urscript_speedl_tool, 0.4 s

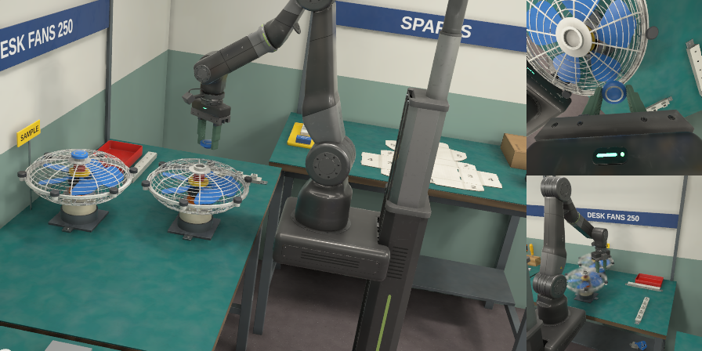R -85 646 1737, 0 100 1, -77 -1 63, 42. Base. Camera 865, 4 39 92, 99 -12 0

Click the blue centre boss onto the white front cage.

speedl(in_tool([0.172, -0.117, -0.005, 0.00, 0.00, 0.00]), a=5)
rq_move(180)
set_base([0.000, 0.000, 0.000])
